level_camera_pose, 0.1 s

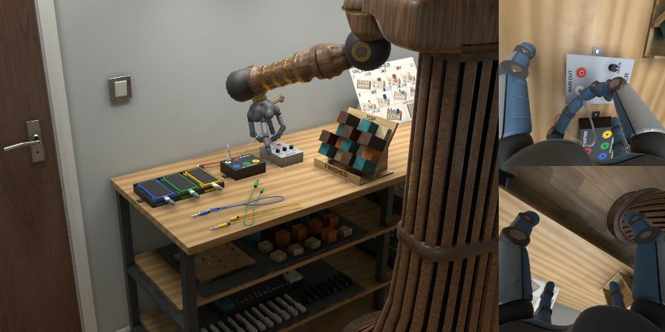R 885 655 2240, 0 100 0, -93 0 -38, 195, tips 0 -110 179, 109 0 179, 0 109 179, -109 0 179. L 80 869 2288, 25 97 -1, 96 -25 -10, 3, tips 0 10 163, 115 0 177, -2 -12 163, -115 0 177. Base. Camera 938, 0 39 92, 100 1 0
R721664810500600500407500462195t500500500i500500500m500500500r500500500 L520717822525597499596475490003t500500500i500500500m500500500r500500500 B500500500

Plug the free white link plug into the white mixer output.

L520718822525597498596475490000t500491493i497500501m502510493r503500501
